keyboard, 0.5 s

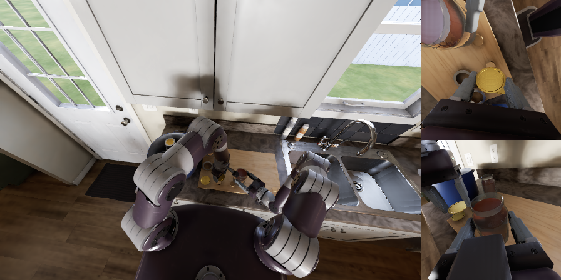R 189 788 345, -60 25 76, 79 0 61, 75. L 55 782 351, 1 100 1, -70 1 -72, 61. Base. Camera 904, 0 78 62, 100 0 0

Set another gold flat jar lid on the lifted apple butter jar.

R> x25 L> d57 r57 w2 q26 x11
